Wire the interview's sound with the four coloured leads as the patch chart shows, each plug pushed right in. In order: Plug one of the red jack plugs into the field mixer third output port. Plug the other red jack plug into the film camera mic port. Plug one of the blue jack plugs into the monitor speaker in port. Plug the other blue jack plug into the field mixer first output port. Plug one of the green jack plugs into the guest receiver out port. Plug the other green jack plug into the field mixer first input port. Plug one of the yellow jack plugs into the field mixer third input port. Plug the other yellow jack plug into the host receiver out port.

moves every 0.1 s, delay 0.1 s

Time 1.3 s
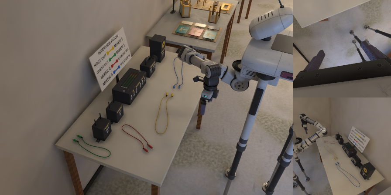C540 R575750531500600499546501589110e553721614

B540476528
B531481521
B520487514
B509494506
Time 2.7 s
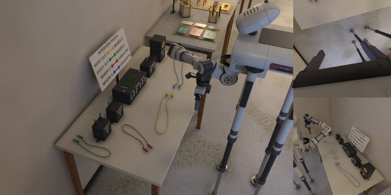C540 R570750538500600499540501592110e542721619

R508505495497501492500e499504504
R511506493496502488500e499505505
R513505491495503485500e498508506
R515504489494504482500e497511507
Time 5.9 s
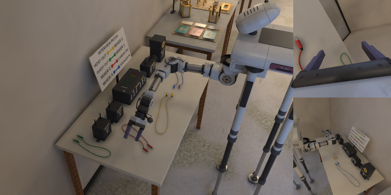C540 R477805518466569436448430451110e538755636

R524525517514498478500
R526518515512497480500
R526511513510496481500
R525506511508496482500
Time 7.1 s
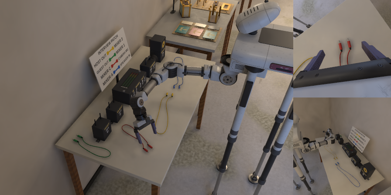C540 R502815531530588463427496432110e536759628

R502498501500500497500
R501500500500500499500
R500500500
hold
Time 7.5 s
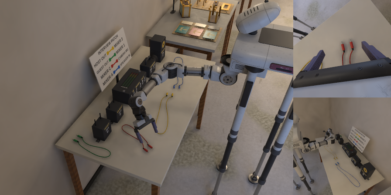C540 R503814532534587463427500432110e536759627

hold
hold
hold
R501501500
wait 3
R501508499500499500460
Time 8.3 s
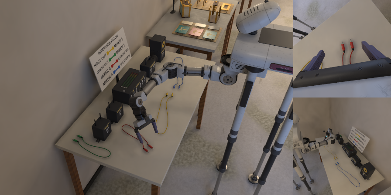C540 R503814532534587463427500432110e536759627

R503516499500498500460
R503521499500498500460
R503521499
R502517499500499500500
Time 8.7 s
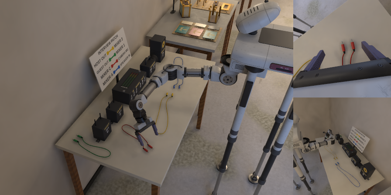C540 R504821532535587464428500430095e536764626

R502513499500499500460e500504498
R500507500500499500460
R500502500500500500460
hold
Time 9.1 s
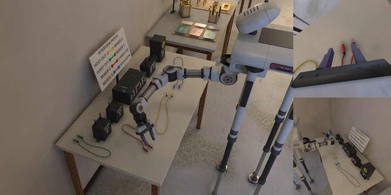C540 R505825531535587464429500429045e536765626

hold
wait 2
R499499500
hold
hold
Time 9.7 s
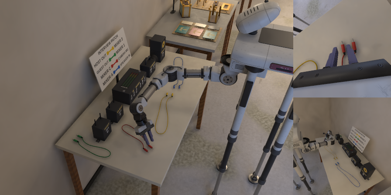C540 R505825531535587464429500430026e536765626

hold
R500501501
R500504501
R500506500500499500500
R499506500
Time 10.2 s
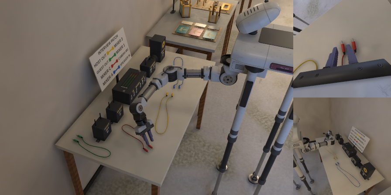C540 R505826532535586464429500429026e536766626

R499506500
R500506501
R500506500500499500500
R500506500
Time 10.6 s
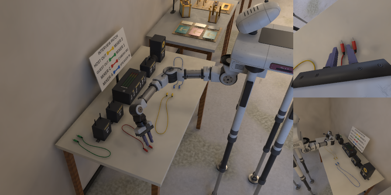C540 R504828532536587465430500429026e536767625

R500506500
R500506501
R500506501
R500506500
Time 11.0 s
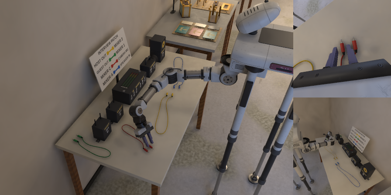C540 R504831532536586465430500428026e537768625

R500506500
R500505500
R500504500
R500503500
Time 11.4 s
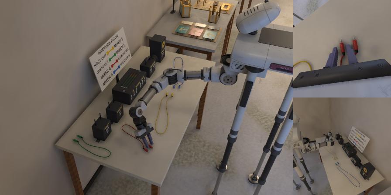C540 R504833532536586465430500428026e537770625

R500503500
R500504500
R500504500
R500500500
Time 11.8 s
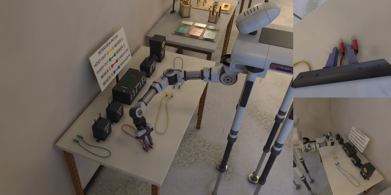C540 R504834532536586465430500428026e537770624

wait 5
R500501500
R500501500500500500474
hold
hold
hold
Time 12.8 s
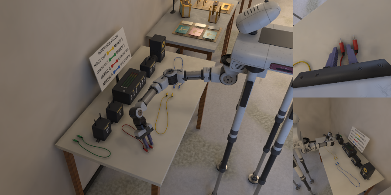C540 R504834532536586465430500428026e537771624

hold
hold
hold
hold
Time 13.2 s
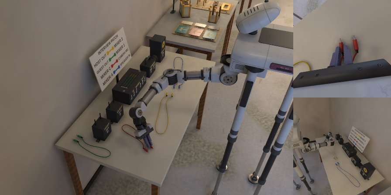C540 R504834532536587465430500428010e537770624

R500501499500500500516
hold
hold
hold
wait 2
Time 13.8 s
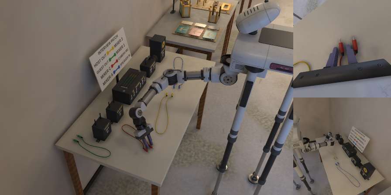C540 R504834531536587465430500428026e537770624

R501497501
R501490500
R500483500
R500481500
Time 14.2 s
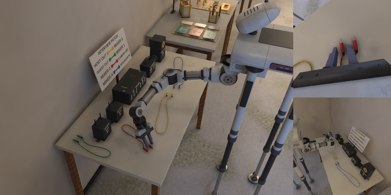C540 R504830532536587465430500428026e537769625

R500486500
R500493500
hold
hold
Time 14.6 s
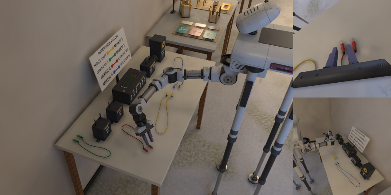C540 R504827532536587465430500428026e536768625

R502505498
R504510496
R504513495500499500500e500504496
R502512497e500503497
R501511499e500503498
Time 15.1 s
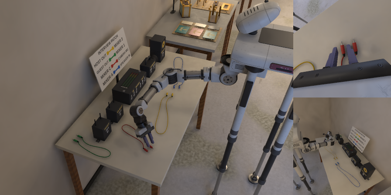C540 R506830531536587465431500428026e537769624

R500509500
R500506500
R500505500
hold
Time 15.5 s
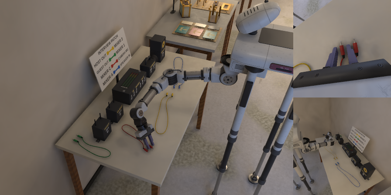C540 R506833530536587465431500428026e537770624

hold
R500501500500500500474
hold
hold
hold
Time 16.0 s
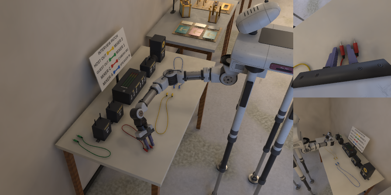C540 R506834530537586465431500428022e537771624

hold
hold
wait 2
R500492500
R500482502500502500500
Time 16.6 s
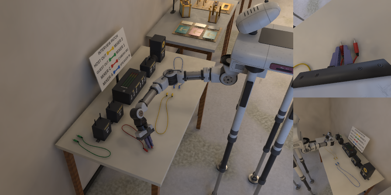C540 R506834530536586465431500428011e537771624

R501477515500509500500
R502479531500517500500e510487547
R502482548500526500500e520487567
R503485559500532500500e530487576
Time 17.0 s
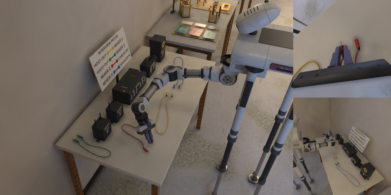C540 R506826536531587461423500437011e538767634

R503488564499535499500e539488577
R504490565499535499500e544484570
R503492566500536499500
R503493567501537499500
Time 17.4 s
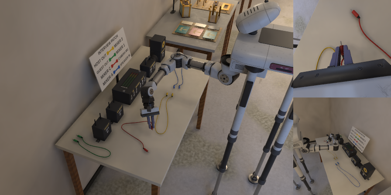C540 R507820564507586450401500485011e558759670

R503493568500537500500e555482549
R503494568500537500500e557478542
R503495569500538500500e558478536
R503496569500538499500e555480528
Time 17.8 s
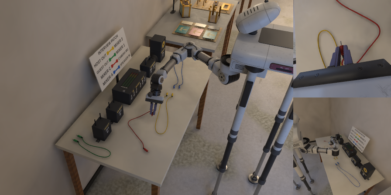C540 R508818592481586454407500538011e581752688

R502496570500538499500e552480522
R502499570500538499500e549485517
R501499571500539500500e546488513
R501500571500539500500e540492509
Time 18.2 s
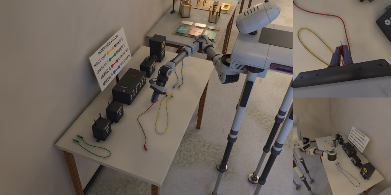C540 R509816620460587470440500580011e602745696

R500501571501539500500e534496507
R499502571501539500500e526498504
R498504571500539500500
R497506570500538500500
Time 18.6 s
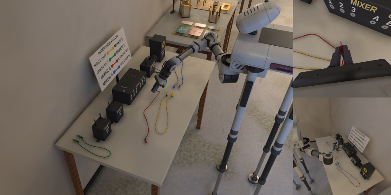C540 R509817650450587495491500600011e614745698

R495509562500533500500e503508501
R494512551501526500500
R492513535501518500500
R493514522500511500500
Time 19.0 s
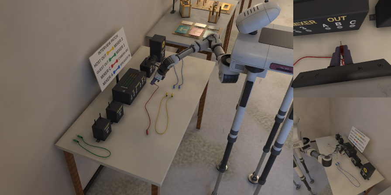C540 R507820671452586515530500595011e615747699

R495509510
hold
hold
hold
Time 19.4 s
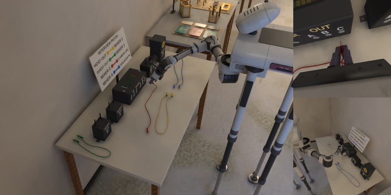C540 R505824677454586519540500592011e613751699

hold
R499500500
R498499502
R497499503
R497499504
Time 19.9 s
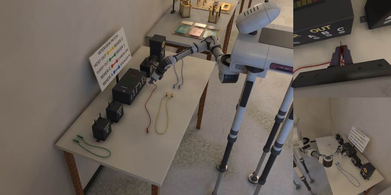C540 R504824678454587519539500592011e613750699

R496498504
R496498505
R496498505
R497499505
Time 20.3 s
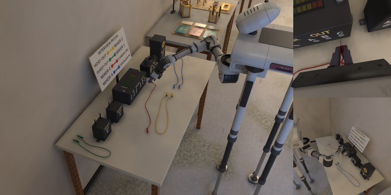C540 R503823679454587519539500592011e613750699

R497499504
R496499504
R495499503
R495500502e495496499
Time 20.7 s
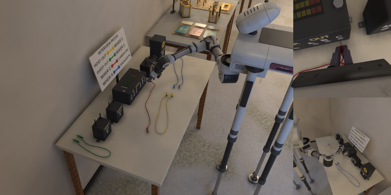C540 R501823681454587519539500592011e612750698

R495500502e492497498
R494500502
R494500502
R493500503
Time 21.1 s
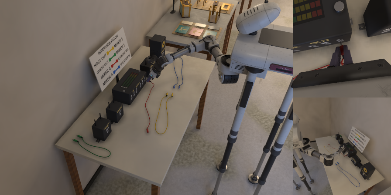C540 R499823682455587519539500592011e610750698

R491500504501500501500
R489500505
R487500506
R485500507
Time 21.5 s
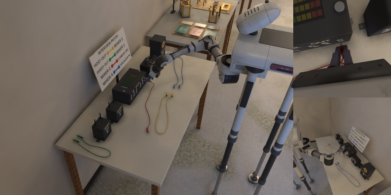C540 R499823682457588519540500592011e609749698

R484500508
R485500507
hold
hold
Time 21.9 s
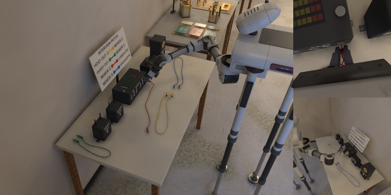C540 R498823682457588519539500592011e607750698

hold
R497499501
R505499497
R516500489e516497503
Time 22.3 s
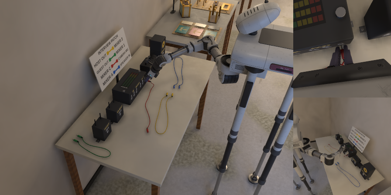C540 R497823683455587520539500592011e607750698

R525502483e518496503
R519501487
R508501494
hold
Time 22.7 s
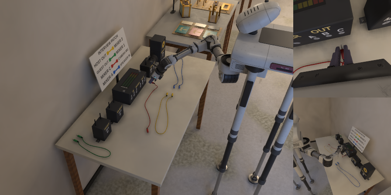C540 R504823678454586520539500592011e613749699

R500500500
R502500498
R510500489
R519501478
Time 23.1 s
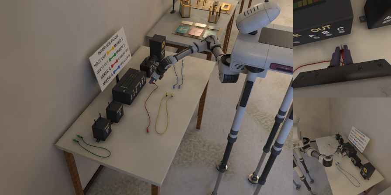C540 R506823676454587520539500592011e614749699

R523502466e507501501
R523505458e499502500
R518508459
R513511465
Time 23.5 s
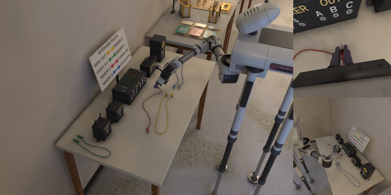C540 R514824663454586520539500592011e615750699

R508515477
R505515486
R502510495
hold
